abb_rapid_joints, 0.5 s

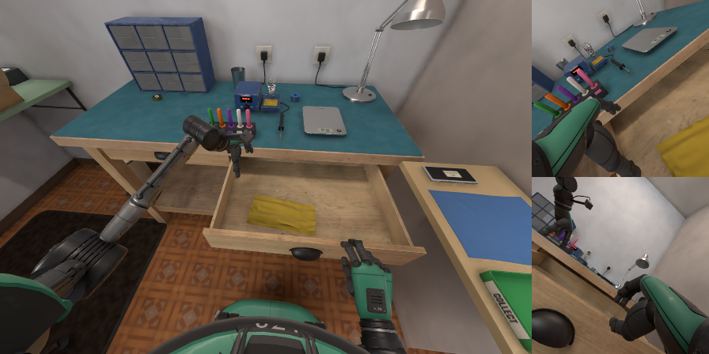R joints -53 39 -21 133 -112 -48 121, 282 -178 861, 80 1 -61, 61 1 80, 28, tips 15 25 124, 23 68 125, 6 68 125, -10 40 66, -21 39 59. L joints 34 29 -29 105 31 -76 28, 547 123 903, 0 -14 -99, -98 17 -3, 96, tips 16 12 122, 24 -106 124, 6 -107 125, -9 -40 66, -21 -39 59. Torso joints 276. Base. Head 5 44. Camera 121 7 1326, 65 6 -76, 9 -100 -1
T_ROB_R: MoveAbsJ [-52.8,39.0,-21.5,133.4,-111.8,-47.5,120.7], vmax, fine, tool0;
T_ROB_R: g_MoveTo 27.6;
T_ROB_R: Set_thumb [15.2,25.4,124.1];
T_ROB_R: Set_index [23.3,67.7,125.3];
T_ROB_R: Set_middle [6.2,68.3,124.8];
T_ROB_R: Set_ring [-9.8,40.3,65.8];
T_ROB_R: Set_little [-21.3,38.9,59.2];
T_ROB_L: MoveAbsJ [34.0,29.0,-29.0,105.1,31.4,-76.0,27.6], vmax, fine, tool0;
T_ROB_L: g_MoveTo 96.0;
T_ROB_L: Set_thumb [15.6,12.3,122.5];
T_ROB_L: Set_index [23.6,-106.0,124.2];
T_ROB_L: Set_middle [6.4,-106.5,125.3];
T_ROB_L: Set_ring [-9.4,-40.0,65.7];
T_ROB_L: Set_little [-21.1,-39.1,59.3];
Set_torso [275.5];
Set_base [0.0,0.0,0.0];
Set_head [5.0,44.0];

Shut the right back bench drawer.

T_ROB_R: MoveAbsJ [-47.4,36.6,-26.8,117.8,-117.4,-51.7,129.9], vmax, fine, tool0;
T_ROB_R: g_MoveTo 29.9;
T_ROB_R: Set_thumb [14.6,23.9,124.4];
T_ROB_R: Set_index [23.5,68.8,125.8];
T_ROB_R: Set_middle [6.2,69.5,125.3];
T_ROB_R: Set_ring [-9.9,40.7,65.3];
T_ROB_R: Set_little [-21.5,38.9,59.9];
T_ROB_L: MoveAbsJ [34.0,28.9,-29.1,105.0,31.4,-75.9,27.6], vmax, fine, tool0;
T_ROB_L: g_MoveTo 95.9;
T_ROB_L: Set_thumb [15.5,12.4,122.4];
T_ROB_L: Set_index [23.5,-105.4,124.1];
T_ROB_L: Set_middle [6.3,-106.8,125.1];
T_ROB_L: Set_little [-20.8,-39.2,59.4];
Set_base [0.0,-0.2,0.0];
